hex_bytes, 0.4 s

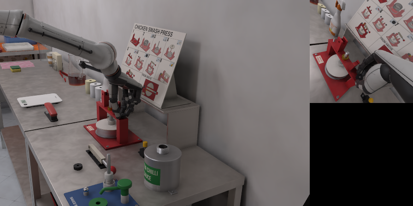R -122 472 1244, -1 100 0, 55 0 83, 20, tips 21 43 176, 34 84 178, 9 86 178, -14 57 88, -30 56 79. Base. Camera 615, 1 33 95, 100 -2 0

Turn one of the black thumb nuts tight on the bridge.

8067F58097F97FEB37F7980080080080080080080080080080380F7CF7F580D7E0800800800
